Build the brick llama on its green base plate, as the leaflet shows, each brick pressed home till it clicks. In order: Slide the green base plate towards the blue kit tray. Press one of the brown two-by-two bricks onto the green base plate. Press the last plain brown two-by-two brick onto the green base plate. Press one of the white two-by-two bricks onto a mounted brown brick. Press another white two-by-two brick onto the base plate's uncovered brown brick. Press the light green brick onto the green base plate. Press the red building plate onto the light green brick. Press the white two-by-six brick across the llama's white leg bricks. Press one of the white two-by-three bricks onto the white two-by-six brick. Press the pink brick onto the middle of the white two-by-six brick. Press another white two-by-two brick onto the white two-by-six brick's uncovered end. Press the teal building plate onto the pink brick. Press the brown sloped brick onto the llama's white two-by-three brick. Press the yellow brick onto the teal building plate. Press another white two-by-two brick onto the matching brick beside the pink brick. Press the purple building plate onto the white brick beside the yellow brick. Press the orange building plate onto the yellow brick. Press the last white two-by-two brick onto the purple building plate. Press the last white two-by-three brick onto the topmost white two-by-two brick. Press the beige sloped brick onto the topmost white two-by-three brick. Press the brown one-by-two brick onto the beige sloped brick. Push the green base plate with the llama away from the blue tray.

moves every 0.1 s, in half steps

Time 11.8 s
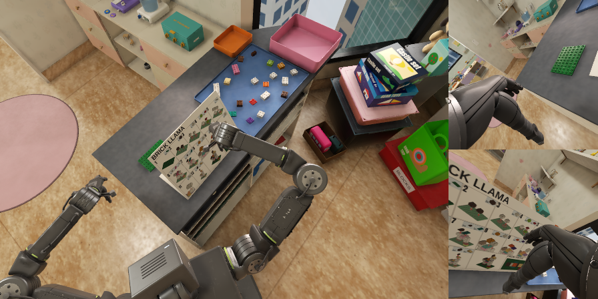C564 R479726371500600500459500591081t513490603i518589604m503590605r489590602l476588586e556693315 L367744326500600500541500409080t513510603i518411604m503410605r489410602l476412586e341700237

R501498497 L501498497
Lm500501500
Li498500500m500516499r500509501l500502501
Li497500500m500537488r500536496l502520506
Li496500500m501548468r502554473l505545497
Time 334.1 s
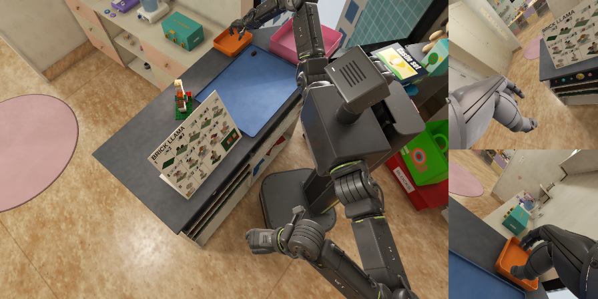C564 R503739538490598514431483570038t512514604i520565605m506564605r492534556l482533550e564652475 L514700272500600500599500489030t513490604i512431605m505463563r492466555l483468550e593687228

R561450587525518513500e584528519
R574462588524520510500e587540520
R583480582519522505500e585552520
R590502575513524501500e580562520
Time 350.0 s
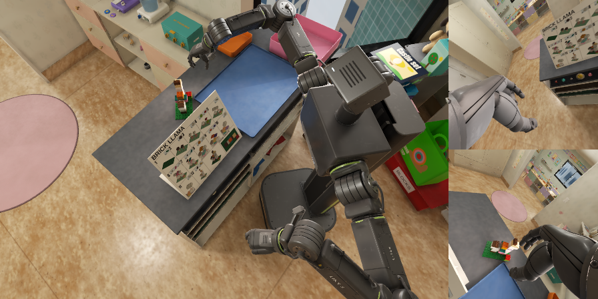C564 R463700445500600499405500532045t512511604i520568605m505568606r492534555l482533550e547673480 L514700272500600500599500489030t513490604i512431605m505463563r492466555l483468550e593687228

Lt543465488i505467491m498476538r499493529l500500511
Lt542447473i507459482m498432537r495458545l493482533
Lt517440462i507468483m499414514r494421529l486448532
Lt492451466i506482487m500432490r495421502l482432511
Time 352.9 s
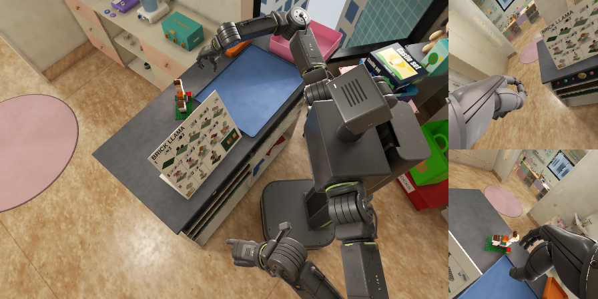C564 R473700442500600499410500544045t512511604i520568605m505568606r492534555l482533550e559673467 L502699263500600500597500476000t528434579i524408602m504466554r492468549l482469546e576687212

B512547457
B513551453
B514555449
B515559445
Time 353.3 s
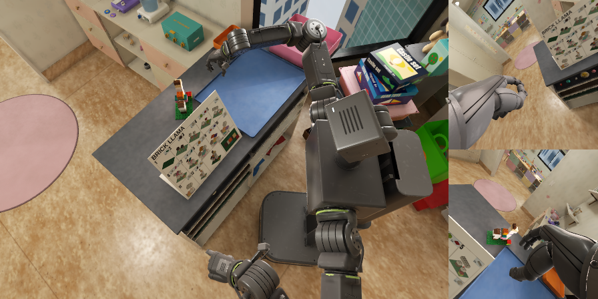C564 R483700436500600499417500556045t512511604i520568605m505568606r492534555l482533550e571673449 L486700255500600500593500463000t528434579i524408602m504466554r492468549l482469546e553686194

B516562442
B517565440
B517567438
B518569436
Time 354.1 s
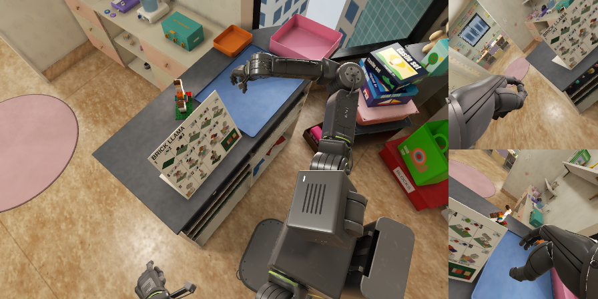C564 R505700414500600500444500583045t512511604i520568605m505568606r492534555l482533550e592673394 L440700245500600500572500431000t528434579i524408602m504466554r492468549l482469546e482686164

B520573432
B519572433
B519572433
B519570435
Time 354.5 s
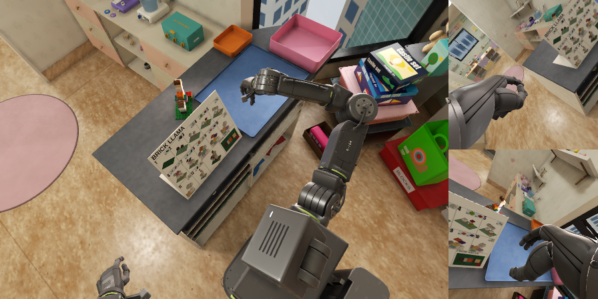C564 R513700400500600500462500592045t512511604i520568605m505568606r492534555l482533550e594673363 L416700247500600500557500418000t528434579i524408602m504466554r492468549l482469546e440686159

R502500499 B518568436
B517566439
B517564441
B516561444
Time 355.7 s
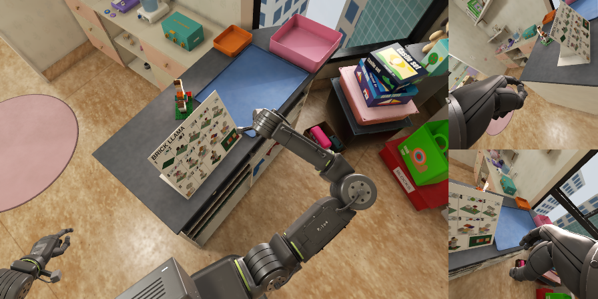C564 R518700367500600500502500600045t512511604i520568605m505568606r492534555l482533550e577673298 L368700267501600500519500402000t528434579i524408602m504466554r492468549l482469546e352687178

B504520482
B503514487
B502508492
B501504496
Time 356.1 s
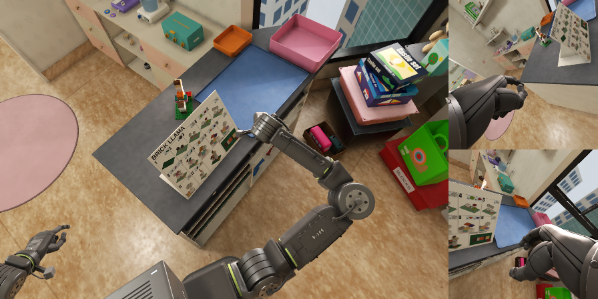C564 R519700364500600500506500600045t512511604i520568605m505568606r492534555l482533550e575673292 L365700269501600500515500401000t528434579i524408602m504466554r492468549l482469546e344687181

B501504494
B501508486
B502514477
B503520468
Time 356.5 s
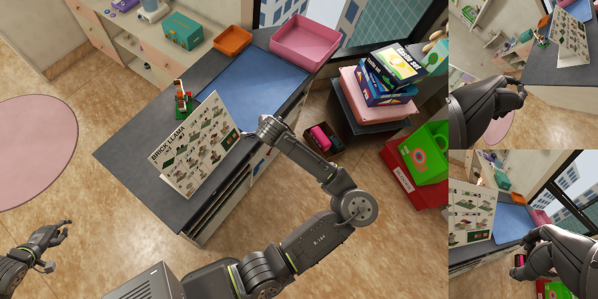C564 R523700361499600500511500599045t512511604i520568605m505568606r492534555l482533550e574673288 L365699273500600500511500401000t528434579i524408602m504466554r492468549l482469546e340687186

B505525460
B506530452
B507534444
B508538437
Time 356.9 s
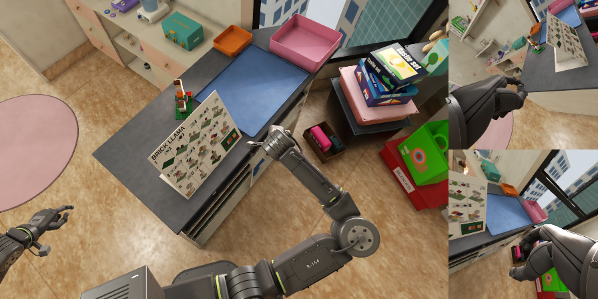C564 R531700349499600500525500597045t512511604i520568605m505568606r492534555l482533550e571673270 L361700286500600500496500400000t528434579i524408602m504466554r492468549l482469546e325686202

B509542432
B509545427
B510548423
B511550420
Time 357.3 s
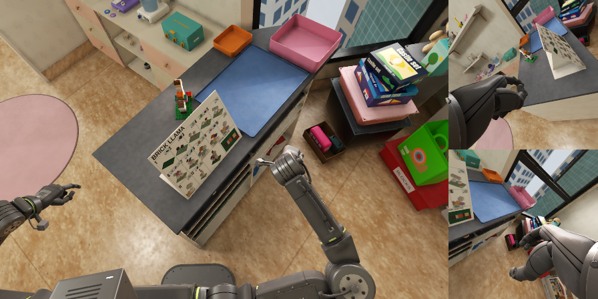C564 R540700330499600500546500589045t512511604i520568605m505568606r492534555l482533550e562673245 L360700305500600500474500403000t528434579i524408602m504466554r492468549l482469546e307686230

B511551417
B512551416
B512551416
B512551417
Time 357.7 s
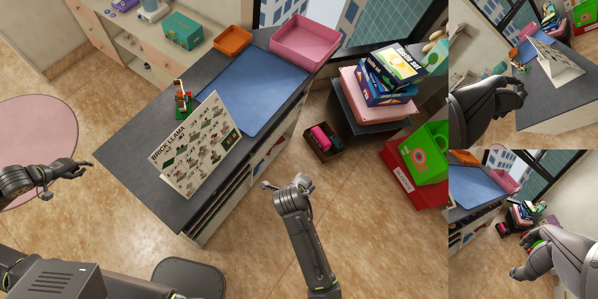C564 R544700306499600500566500575045t512511604i520568605m505568606r492534555l482533550e546673218 L364700327500600500451500413000t528434579i524408602m504466554r492468549l482469546e295686267

B511550419
B510548421
B510546425
B509543430
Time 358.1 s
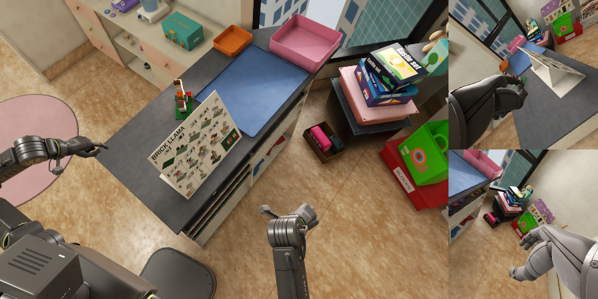C564 R543700284500600500582500558045t512511604i520568605m505568606r492534555l482533550e524673198 L373700345500600500432500426000t528434579i524408602m504466554r492468549l482469546e291686303

B508540436
B507536442
B507531449
B505526456
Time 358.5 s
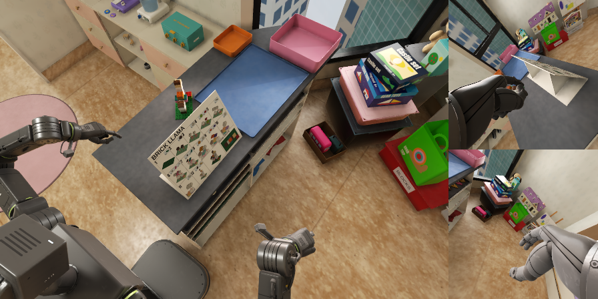C564 R539700269500600500590500543045t512511604i520568605m505568606r492534555l482533550e505673186 L381700357500600499421500439000t528434579i524408602m504466554r492468549l482469546e295687331

B504522464
B503517473
B502511482
B501505492
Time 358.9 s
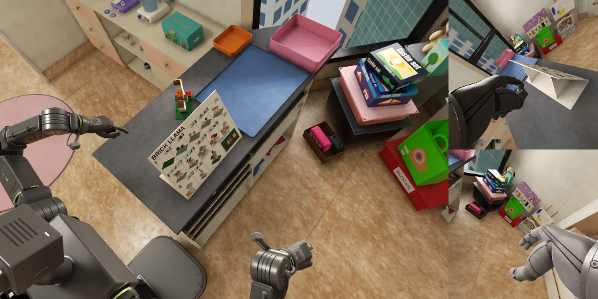C564 R537700262500600500593500537045t512511604i520568605m505568606r492534555l482533550e496673181 L386700362500600499417500445000t528434579i524408602m504466554r492468549l482469546e298687344

hold
hold
hold
hold
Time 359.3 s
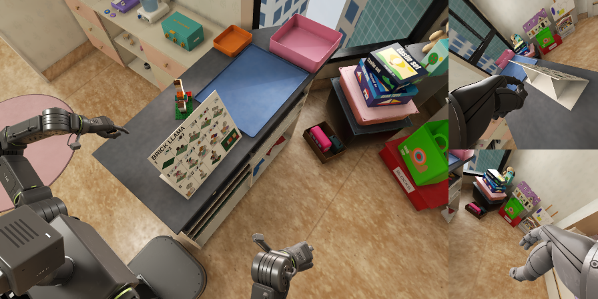C564 R538700262500600500593500537045t512511604i520568605m505568606r492534555l482533550e495673181 L387700362500600500417500444000t528434579i524408602m504466554r492468549l482469546e298687344

hold
L501512513
L508528529502496499500
L521556559504492500500
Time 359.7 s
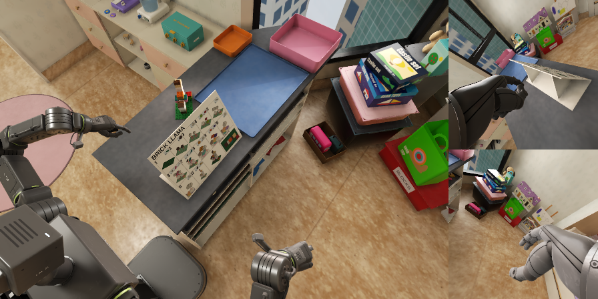C564 R537700262500600500593500537045t512511604i520568605m505568606r492534555l482533550e495673182 L387703365500600500417500444000t528434579i524408602m504466554r492468549l482469546e298687344

L530580585506488499500
L536598606507484501500
L537608617509480501500
L538612621513478499500
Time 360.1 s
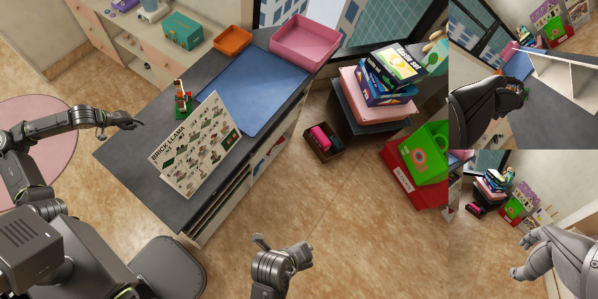C564 R538700262500600500593500537045t512511604i520568605m505568606r492534555l482533550e495673182 L394719383499600503423501436000t528434579i524408602m504466554r492468549l482469546e302686348

L538614621514476498500
L540614620514476498500e570490546
L540614620514474498500e584488549
L543616616516476497500
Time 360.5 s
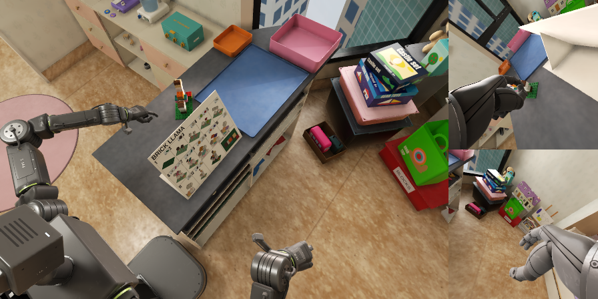C564 R537700262500600500593500537045t512511604i520568605m505568606r492534555l482533550e495673181 L401738403498600509433506426000t528434579i524408602m504466554r492468549l482469546e314684355

L543620612516476496500
L549628599514478496500
L552636587514478496500
L555638572512482497500
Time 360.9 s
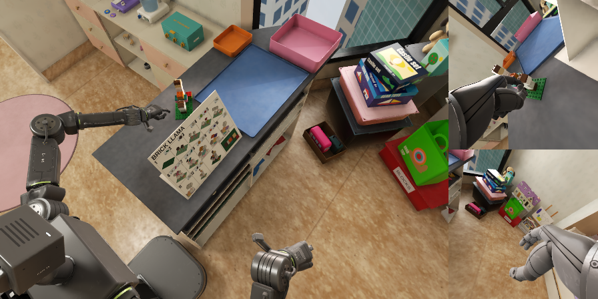C564 R538700262500600500593500537045t512511604i520568605m505568606r492534555l482533550e495673181 L409760421498599515443512419000t528434579i524408602m504466554r492468549l482469546e332688363

L554634560511486495500e621576518
L545608544507490497500
L532578530
L518542516
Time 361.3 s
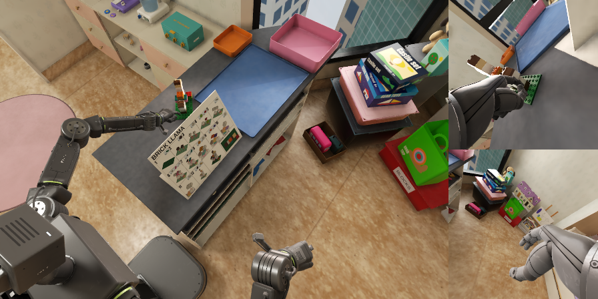C564 R538700262500600500593500537045t512511604i520568605m505568606r492534555l482533550e495673181 L417778428498598518447514416000t528434579i524408602m504466554r492468549l482469546e349699365

hold
hold
hold
hold
L503514507
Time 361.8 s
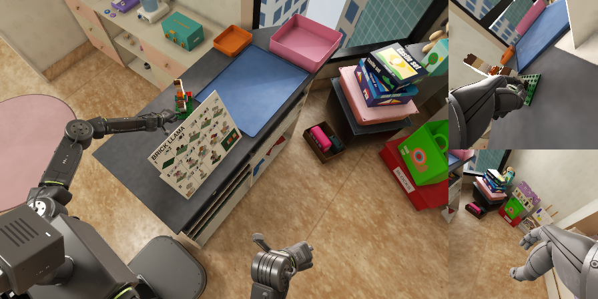C564 R538700262500600500593500537045t512511604i520568605m505568606r492534555l482533550e495673181 L417779429498598519448515416000t528434579i524408602m504466554r492468549l482469546e352701365

L507530517
L509538522
L509536520
L506530515
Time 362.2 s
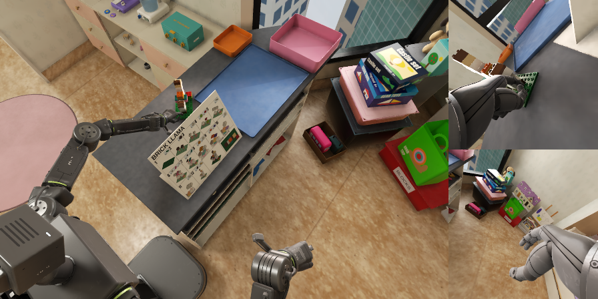C564 R538700262500600500593500537045t512511604i520568605m505568606r492534555l482533550e495673181 L419784432498598519448515416000t528434579i524408602m504466554r492468549l482469546e357705364

L503522512
L501516506
L499512503
L498510501
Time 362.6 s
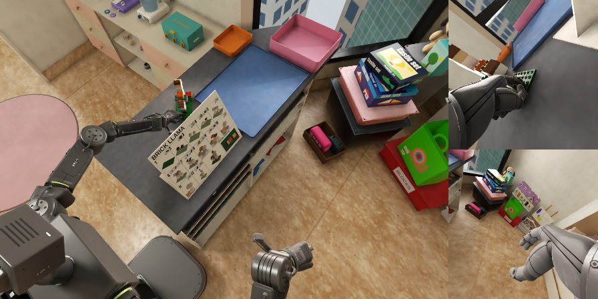C564 R538700262500600500593500537045t512511604i520568605m505568606r492534555l482533550e495673181 L419788434498598519448515416000t528434579i524408602m504466554r492468549l482469546e361708363

hold
L497504499
hold
hold
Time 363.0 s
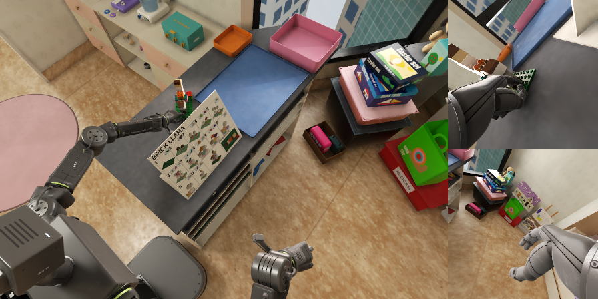C564 R538700262500600500593500537045t512511604i520568605m505568606r492534555l482533550e495673181 L420789434499598519448516416000t528434579i524408602m504466554r492468549l482469546e361709363

L495502493500502500500
L493502488500504500500
L490502481498506501500
L487502471498508501500
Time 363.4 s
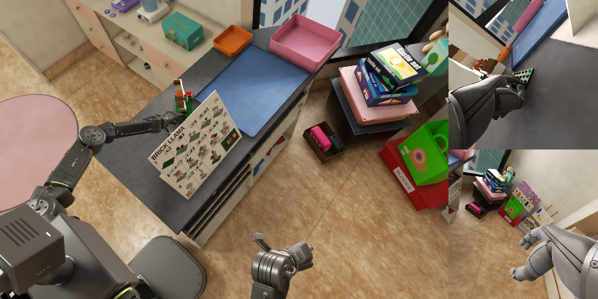C564 R538700262499600500593500537045t512511604i520568605m505568606r492534555l482533550e495673181 L419789432499598519446516417000t528434579i524405601m504466554r492468549l482469546e359709363

L480500458498512501500
L475500446499516498500e441484505
L469500437499518498500i500503502e432484503
L467500432497518499500i500503502
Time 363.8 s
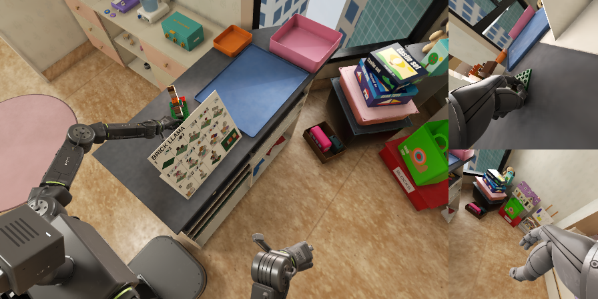C564 R538700262499600500593500537045t512511604i520568605m505568606r492534555l482533550e495673181 L415789424501598520439516423000t528434579i524406601m504466554r492468549l482469546e350706364

L463498429497518499500i500504502
L461498428497518499500i500502501
L459500428497516499500
L457500429497516499500i501501500
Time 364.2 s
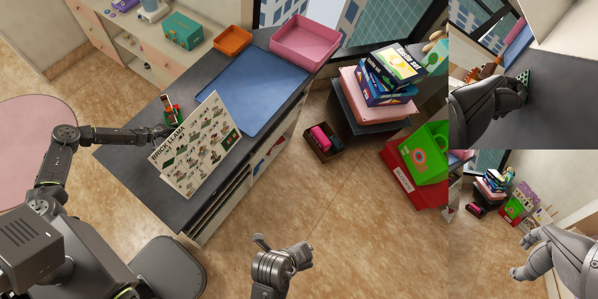C564 R538700262500600500593500537045t512511604i520568605m505568606r492534555l482533550e495673181 L409789412504598519432516429000t528434579i524407602m504466554r492468549l482469546e337705363

L457500429498516501500
L455500430498516501500i501501500
L453502431498514501500i500502501
L452502433497512499500i500503501
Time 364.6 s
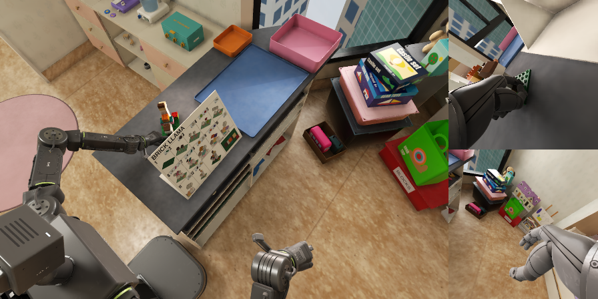C564 R538700262500600500593500537045t512511604i520568605m505568606r492534555l482533550e495673181 L401789400505598518426516435000t528434579i525407602m504466554r492468549l482469546e325705360

L452502433497512499500
L450500434497514499500
L448502435498514501500i500503501e449486476
L447502436496514502500e450482475
